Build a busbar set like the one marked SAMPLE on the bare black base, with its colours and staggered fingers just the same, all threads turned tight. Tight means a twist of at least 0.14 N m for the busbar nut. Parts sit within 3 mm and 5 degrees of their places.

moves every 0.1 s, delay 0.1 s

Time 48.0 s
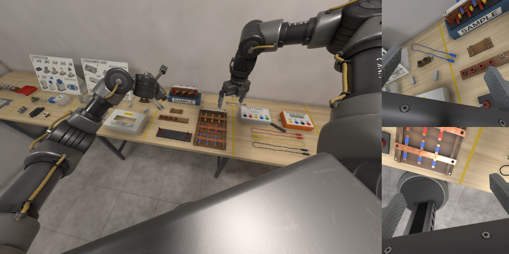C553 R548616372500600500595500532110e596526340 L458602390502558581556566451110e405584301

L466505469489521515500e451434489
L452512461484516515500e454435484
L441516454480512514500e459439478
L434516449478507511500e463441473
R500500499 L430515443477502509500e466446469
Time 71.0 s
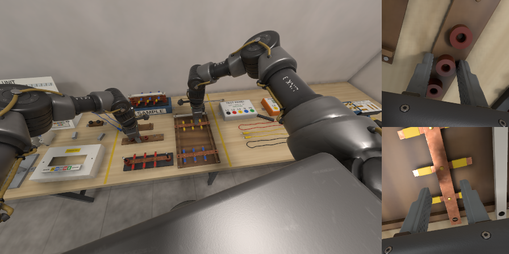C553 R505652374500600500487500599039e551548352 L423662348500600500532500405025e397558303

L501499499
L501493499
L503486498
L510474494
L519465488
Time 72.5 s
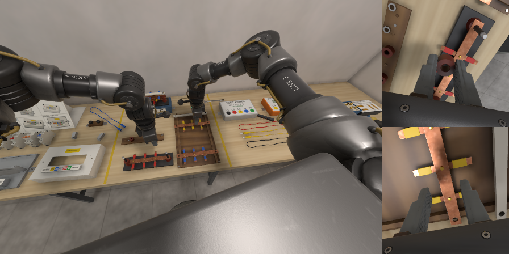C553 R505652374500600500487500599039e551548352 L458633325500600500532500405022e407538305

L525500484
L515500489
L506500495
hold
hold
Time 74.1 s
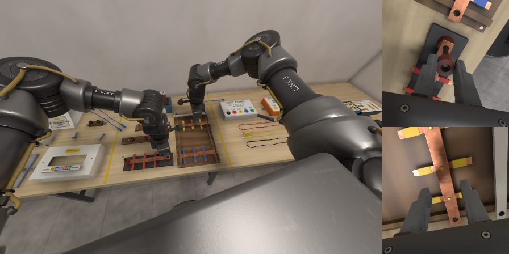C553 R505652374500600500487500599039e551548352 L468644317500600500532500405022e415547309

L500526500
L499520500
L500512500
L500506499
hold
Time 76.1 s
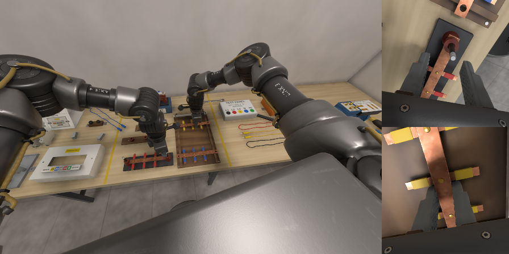C553 R505662374500600500487500599020e549556352 L464641319500600500532500405041e411544308

L449505526
L447509527e471502489
R499493499 L446512527e473504489
R498485497 L446514528e476507490
R492473492 L446515528e479509491
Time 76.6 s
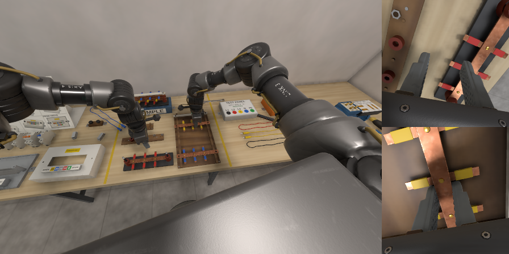C553 R505662374500600500487500599020e549555352 L441644332500600499532499405041e396544302

R486464485 L448515527e487509494
R477460476 L454513523
R471460469 L462511519
R467467465 L474507513
R466476463e476484495 L486504507
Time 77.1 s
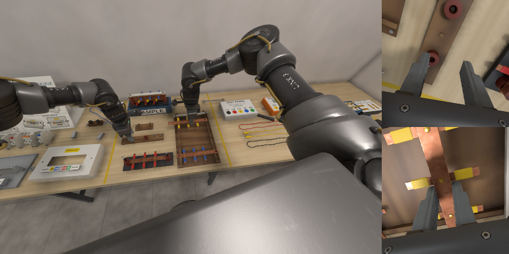C553 R497645366500600500487500599020e547544351 L417650344500600499532499405041e390548299

R466487463e472490494 L495502503
R466494464e469495493
R466499463
R465499463
R466499463
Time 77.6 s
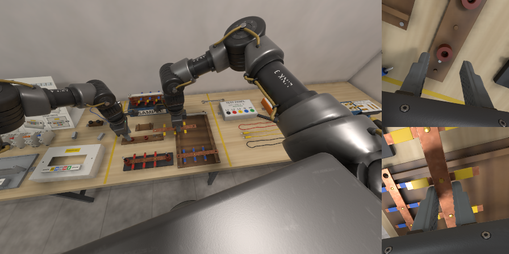C553 R480639348500600500487500599020e533540348 L413652346500600500532500405041e389550299

R466499464
R466500464
R466500464e463502483 L500499500
R466499464
R466498464500500501500
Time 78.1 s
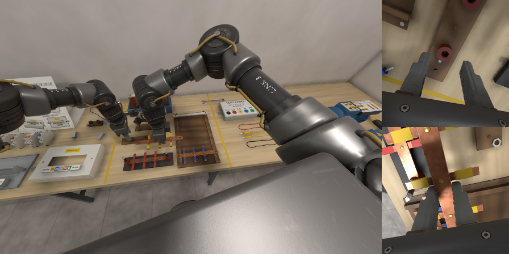C553 R463639330501600500487500599020e516542342 L413652346500600500532500405041e389550299

R470499468
R476500474
R485499483
R492499491
R497499496
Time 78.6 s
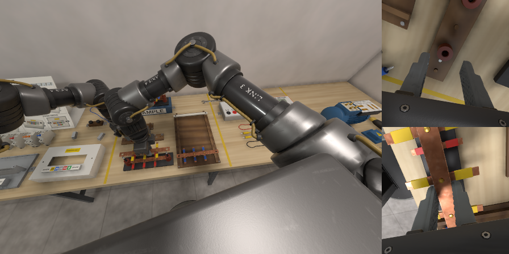C553 R450639316500600500487500599020e502544334 L413652346500600500532500405041e390549299

hold
R500499500
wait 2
R500504500
R500509501
R501512500
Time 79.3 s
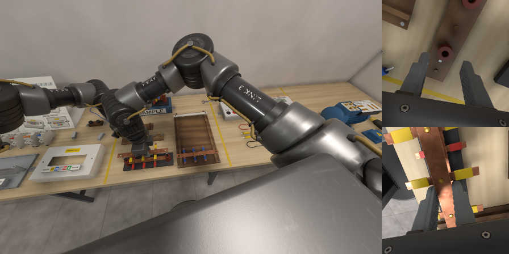C553 R449639315500600500487500599020e501544333 L413652346500600500532500405041e390550299

R500513500
R500516500
R500520500
R500521499e497514498
R500520500e497511498
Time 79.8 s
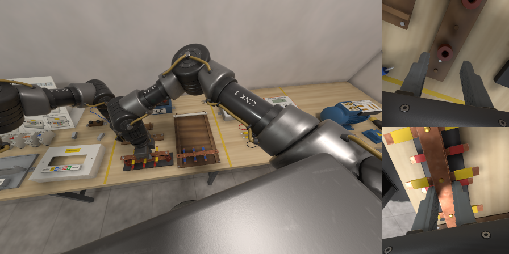C553 R449647315500600500487500599020e500550333 L413652346500600500532500405041e389549299

R501515500
R500508500
R500503500
hold
hold
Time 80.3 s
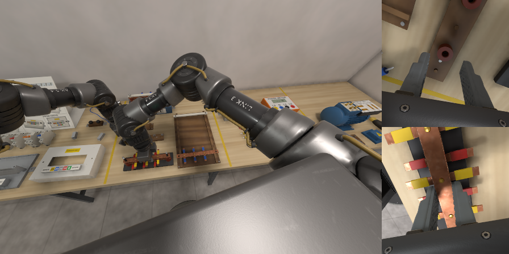C553 R449654315500600500487500599020e499555332 L413652346500600500532500405041e390550299

hold
R501500500500500499519 L500506500
L500512500
L501519500
R500499500 L501522500
R501492500500499500500 L500520500
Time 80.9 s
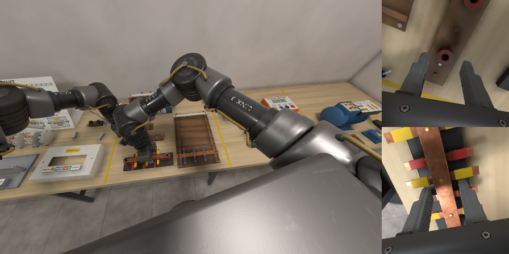C553 R449654315500600500487500599039e499555332 L413656346500600500532500405041e390553300

R504483500500495500500 L500513500500500500460
R512470502500485500500 L500505500
R520463503500475500500
R529465505500462500500 L501500499
R537475506500453500500e529464513
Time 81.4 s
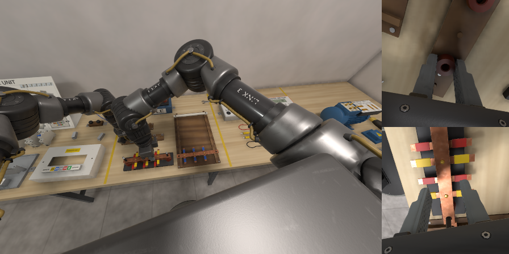C553 R453644316500600500469500595039e504546335 L413662346500600499532499405022e392557300

R541487508500447500500
R543497508500445500500
R542504507500444499500
R543508507500444499500 L500499500
R542511507500444499500e527495511 L500494499
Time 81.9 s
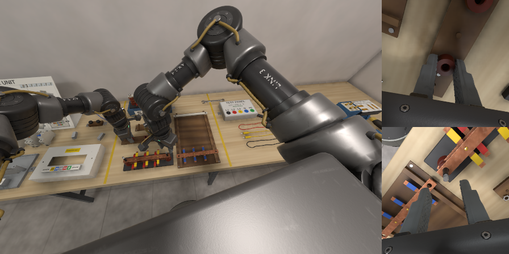C553 R472638319500600500407499537039e518534341 L413662346500600500532499405022e391557300

R542513507499444500500e528497510 L501487497
R543513507500444500500 L502476491
R543513507500444500500e537511514 L503467482
R542512507500444500500e541518515 L504462471
R542513507500444500500e545524514 L506461461
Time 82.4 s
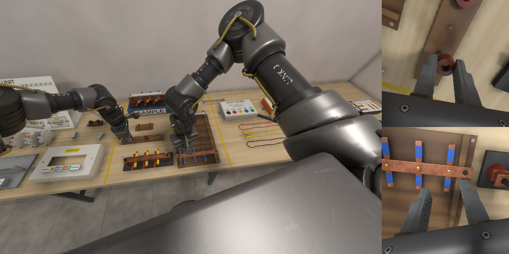C553 R493644323500600500415500447039e533534347 L414653343500600500532500405022e387551298

R542513508500445500500e544521510 L508463456
R541513507500447500500e547524508 L508465455e478471479
R535511506500454500500e540519505 L507473455e483477482
R528510505500462500500 L507481457e485482484
R518506503500475500500 L506490465
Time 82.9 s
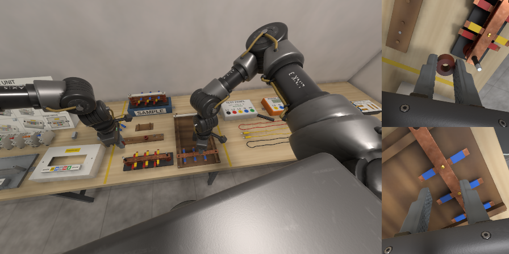C553 R513650327500600500489500401039e555545352 L417636323500600500532500405022e376537288

R509503502500486500500 L504496474
R503501501 L502500485
L501501493
R500500500
hold
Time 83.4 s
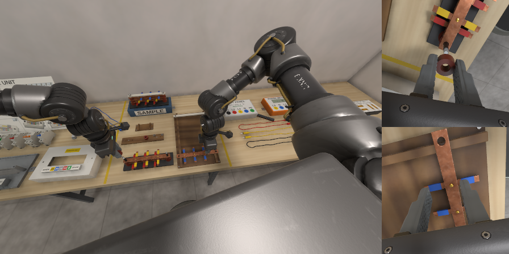C553 R518652328500600500514500401039e561546352 L419634311500600500532500405022e373534285

hold
L500505499
L499510499
L499516499
L499519500
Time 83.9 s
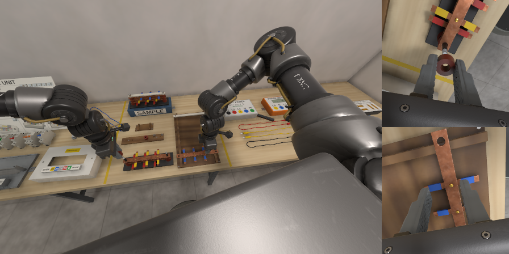C553 R518652328500600500514500401039e561546352 L419635311500600499532499405022e373536285

L500519500
L500517499
L500518500
L500520500
L500520500
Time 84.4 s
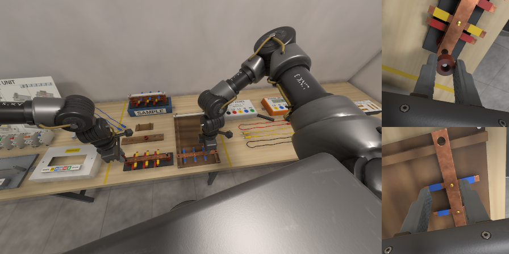C553 R518652327500600500514500401039e561546352 L419644311500600499532499405022e373543287

L500516500
L500510500
hold
hold
hold
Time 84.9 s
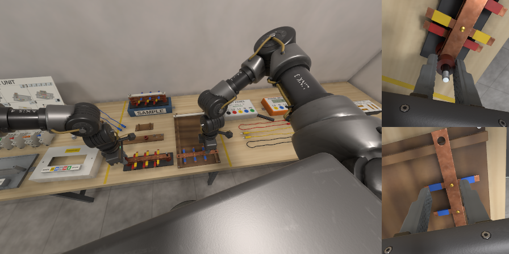C553 R518652327500600500514500401039e561546352 L419651311500600500532500405022e373548288

L500500499500500500519
hold
hold
L500500500
hold
hold
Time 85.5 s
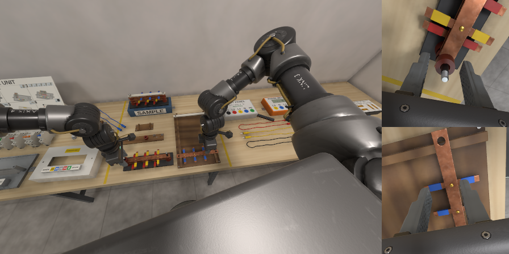C553 R518652328500600500514500401039e561546352 L419651311500600500532500405041e373549288

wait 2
L500496500
L500489500
L501480501e501482499
L502473504
L504475511
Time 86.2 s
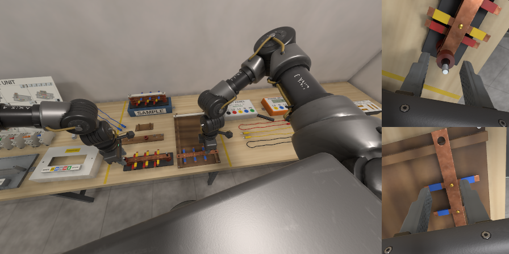C553 R518652327500600500514500401039e561546352 L419646311500600500532500405041e373546287

L508483521
L513495534
L517505545
L519513551
L520518553e541515527
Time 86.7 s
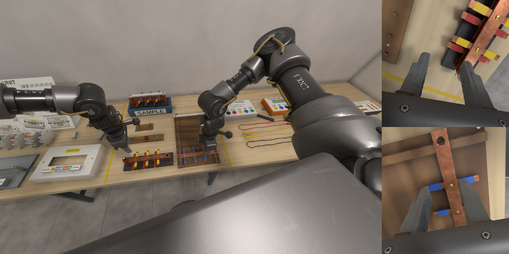C553 R518652328500600500514500401039e561546352 L424642326500600499532499405041e381542293

L519520550
L516520544
L512516534
L507512522
L503506512
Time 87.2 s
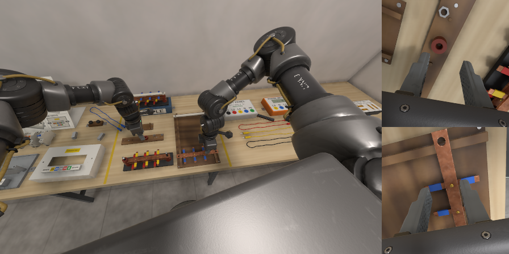C553 R518652327500600500514500401039e560546352 L432651347500600499532499405041e399550304

hold
L501500501
hold
hold
L500506500
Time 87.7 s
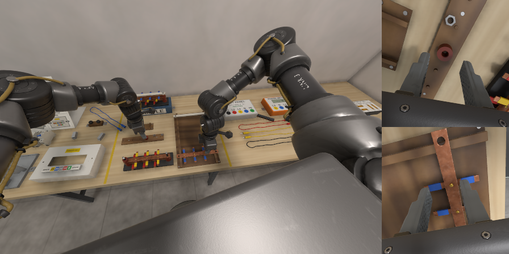C553 R518652328500600500514500401039e561546352 L433652349500600499532499405041e403551305

L500512500
L500520499
L500522500
L500520500
L500512500
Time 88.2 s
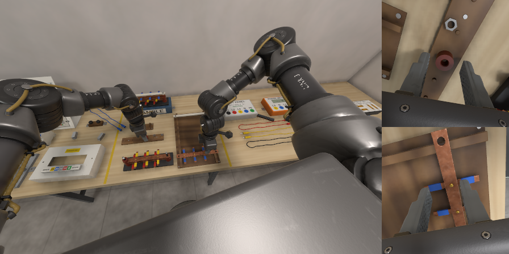C553 R518652327500600500514500401039e561546352 L433659349500600499532499405041e404556306

L500506500
hold
hold
L500500499500500500460
hold
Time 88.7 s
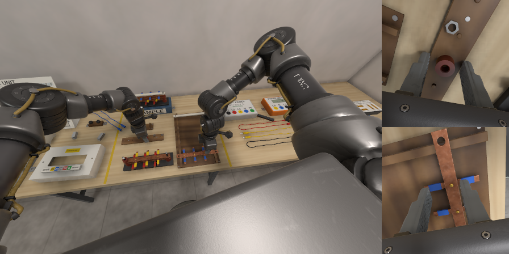C553 R518652328500600500514500401039e561546352 L433662349500600500532500405041e405559306

hold
hold
L500498500
L500493499
L502486498
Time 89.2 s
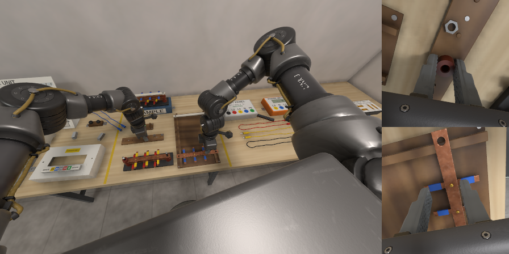C553 R518652327500600500514500401039e561546352 L433661349500600499532499405022e404559306

L509475493e496479500
L516465486e494472498
L525459478e497468498
L531458472
L536461468
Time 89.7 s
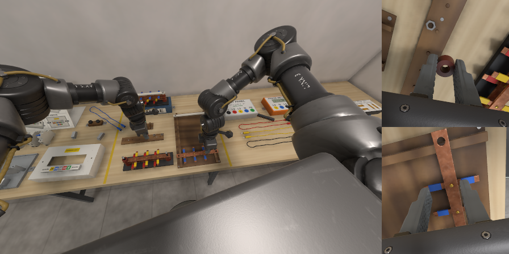C553 R518652327500600500514500401039e561546352 L440646343500600500532500405022e402549305

L537467467
L538476467
L538485467
L536494468e520495505
L534498471
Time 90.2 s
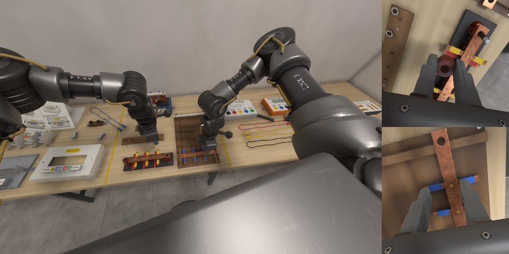C553 R518652327500600500514500401039e561546352 L458634327500600500532500405022e406540305

L526500476
L519500482
L511500490
hold
hold
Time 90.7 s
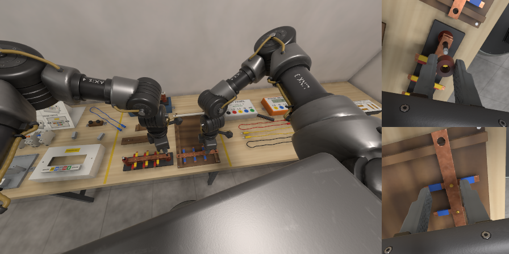C553 R518652327500600500514500401039e561546352 L469633318500600500532500405022e414539307

hold
L500505499
L500510499
L500516499
L500519500
L501519500
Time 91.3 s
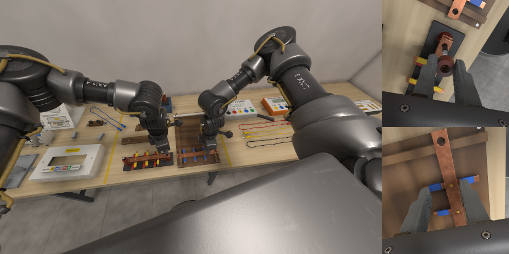C553 R518652328500600500514500401039e561546352 L469637318500600500532500405022e414542308

L500516500
L500518499
L500520500
L500520500
L500517500
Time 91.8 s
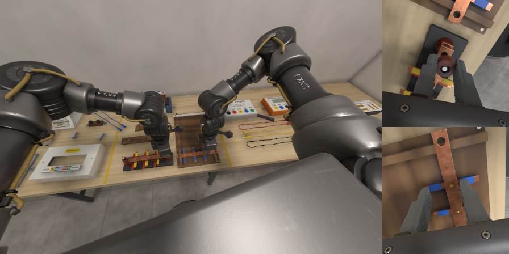C553 R518652328500600500514500401039e561546352 L469646318500600500532500405022e415549309

L500510500
L500504500
hold
hold
L500500500500500500519
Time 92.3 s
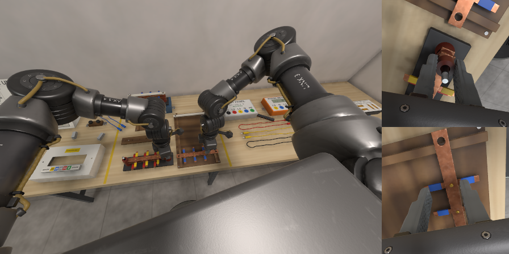C553 R518652328500600500514500401039e561546352 L469651318500600500532500405022e416553309

hold
hold
hold
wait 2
R499500499 L500498499
R494500498 L498492499e498490500
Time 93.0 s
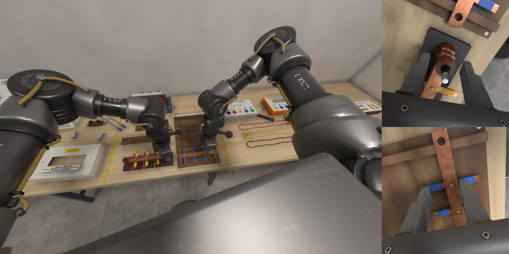C553 R518652327500600500514500401039e561546352 L469651318500600500532500405041e416553309

R487501495 L494484500
R479506493 L485471500
R475513491 L473463498
R481518494 L460461497
R490521496 L450467497
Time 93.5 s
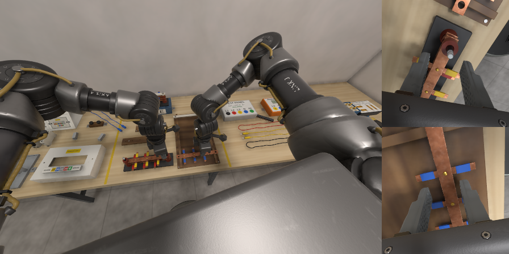C553 R511656325500600499514500401039e552550352 L463642317500600500532500405041e410546307

R498518499 L446478497e452479476
R500512500501500500462 L445489496e451486473
R501506500 L443496496
L442498496
L441500496
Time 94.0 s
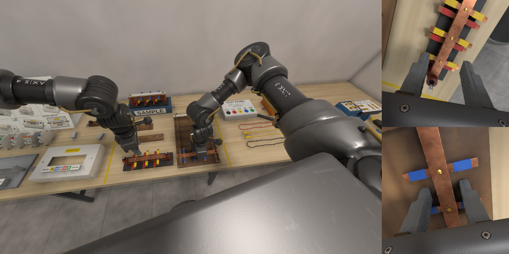C553 R508662324500600500514500401039e548555352 L437631316500600500532500405041e386535295

L442501497
L443500497e465498468
L445500497
L448500497
R500499500 L455500497
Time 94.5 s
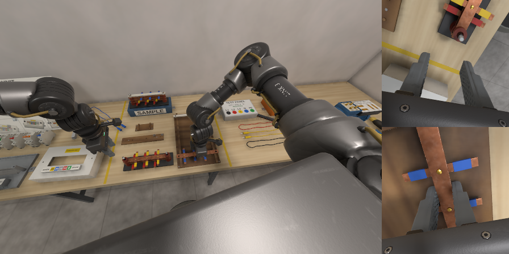C553 R508662324500600500514500401020e549556352 L409631314501600499532499405041e367535279

R499493500500502500500 L467499498
R496483499500506500500 L480499499
R489468498500515500500 L491500499
R482457497500525500500e485464496
R472454496500537500500e479462494
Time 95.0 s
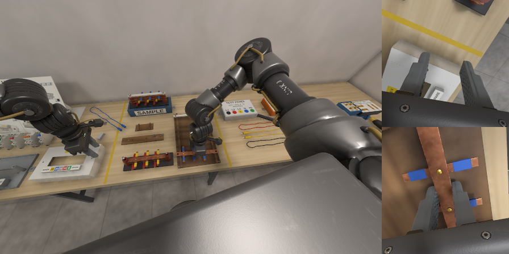C553 R507656324500600500505500400020e548551352 L394631313500600499532499405041e359536270

R465460494500547500500e475469493
R460472494500553500500e470481492
R460484494500555500500e467492491
R460494494500555500500e466502491
R460498493500555501500e468506491
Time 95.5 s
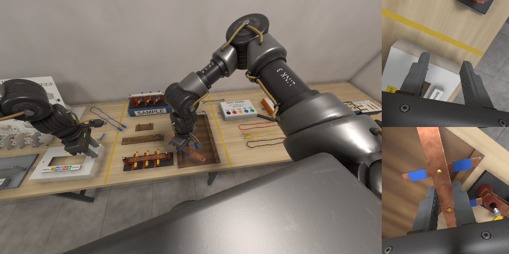C553 R490639322501600500433500426020e534539348 L394631313500600499532499405041e359536271

R460500493500555501500
R460499493500556500500
R460499494500556500500
R460499494500555500500
R460499494501555500500e468503484
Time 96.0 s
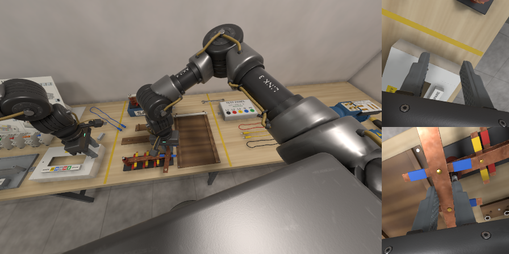C553 R470639318500600499401500512020e519543343 L394631313500600499532499405041e359536271

R460499494501555500500e465499480
R461499494501555500500e469502481
R462499493500553501500e472510482
R468500494500546500500e475502482
R474499496500537500500e478499483
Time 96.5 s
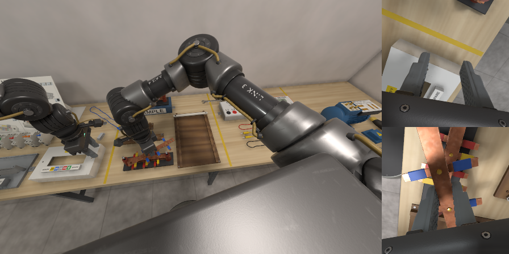C553 R451639315500600500450500587020e503546335 L394631313500600499532499405041e360536271

R484500498500524500500e487500490
R491498499500513501500
R497499500
hold
hold
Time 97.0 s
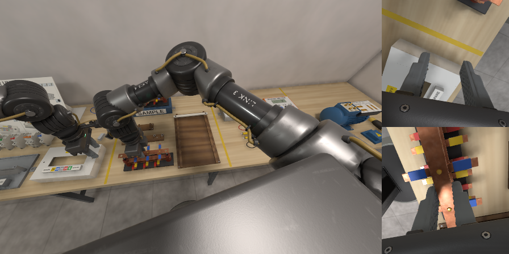C553 R443640314500600500487500599020e497547330 L394632313500600499532499405041e359537271

L500499500
hold
hold
R500504500
R500509500
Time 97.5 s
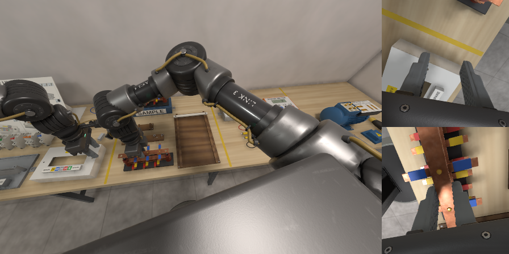C553 R443640314500600500487500599020e497547330 L394632313500600499532499405041e359536271

R500513500
R500513500
R500515500
R500516499
R500513500
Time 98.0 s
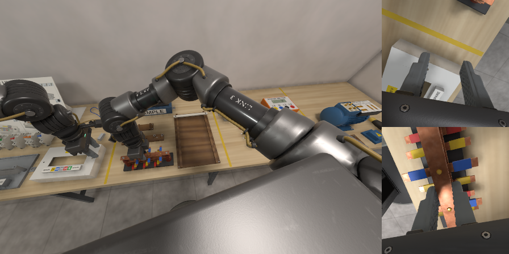C553 R443647314500600500487500599020e496552329 L394632313500600499532499405041e359536271

R500509500
hold
hold
hold
R501500500500500500519 L500501500501500500484
L500503500
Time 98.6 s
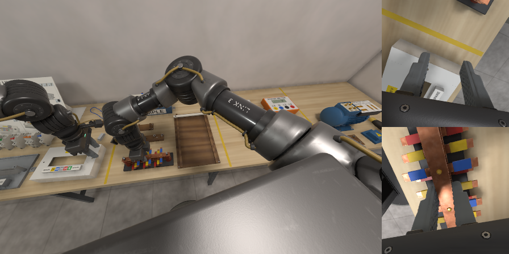C553 R442650314500600500486500599020e496555329 L394632313500600499532499405041e359536271

L500506500
R500499499 L500509500
R500493500 L500511500
R501486501 L501512500
R505482507 L505512503500499500500
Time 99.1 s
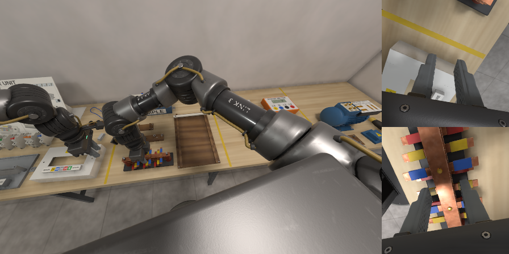C553 R443649314500600500486500599039e496555329 L394635313500600500532500405025e359539271

R510484514 L511512508500497500500
R519492527 L522512517500495500500
R526500537 L531511526500493500500e526507531
R532505546e532496521 L540512533500491500500e535508538
R535505549 L545511537500489500500
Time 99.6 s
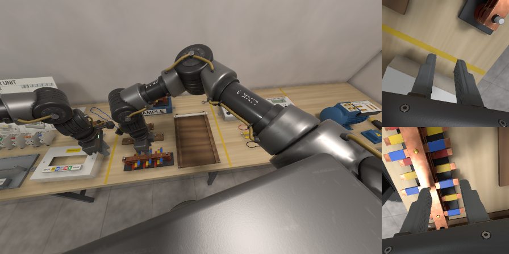C553 R449644324500600500486500599039e504550336 L402641319500600500538500407025e365543280

R535504550 L548512538500489500500
R535504549 L548512538500489500500
R535504549 L547512538500489500500
R535505549 L546511538500489500500
R535505550 L546512537500489500500e554513528
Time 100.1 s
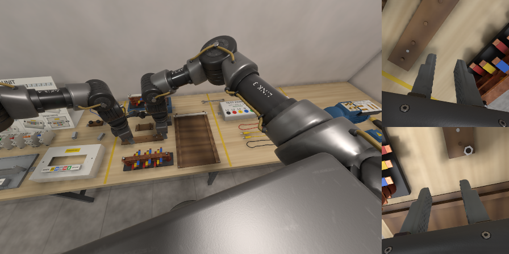C553 R466646347500600499486501599039e521549345 L424647337500600499554499416025e387549298

R534505550 L543511534501490500500
R535504550e520500506 L535509528501492500500
R535504550e517501505 L525507520501494500500
R534504550e513502504 L514504512501496500500
R533505549 L506502506
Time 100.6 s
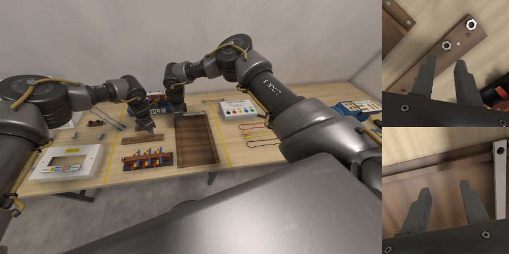C553 R483648372500600499486501599039e532549349 L442652352500600499567499425025e410556308

R529504543 L501501501
R525503536e502512501 L499500500500500500500
R517502524e501512499
R510502513
R504500506
